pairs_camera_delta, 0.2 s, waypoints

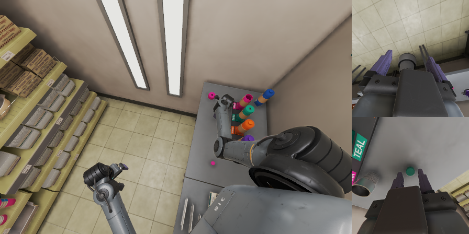R 325 -16 1014, 0 42 91, -82 52 -24, 41. L -312 313 701, 0 42 91, 70 -65 30, 94. Base. Head -46 65. Camera 1777, 0 -42 -91

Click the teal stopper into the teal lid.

R: position x=+0 y=+5 z=+12 rotation rx=+0.0 ry=+0.6 rz=+0.8 | L: position x=+0 y=+0 z=+0 | base forward=+0 left=+0 turn_left=+0.0 | head pan=+0.1 tilt=-0.1
